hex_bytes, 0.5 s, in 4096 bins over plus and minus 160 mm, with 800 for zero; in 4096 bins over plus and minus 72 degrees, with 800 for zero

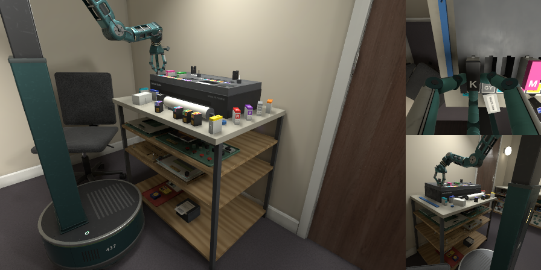R -289 146 1459, 3 100 5, 26 4 -96, 22, tips 0 -20 152, 17 10 152, -16 9 152. Base. Camera 1107, 1 38 92, 100 -2 0

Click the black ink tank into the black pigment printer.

800800800800800800CE37F37168608E78BB886749870851800800800
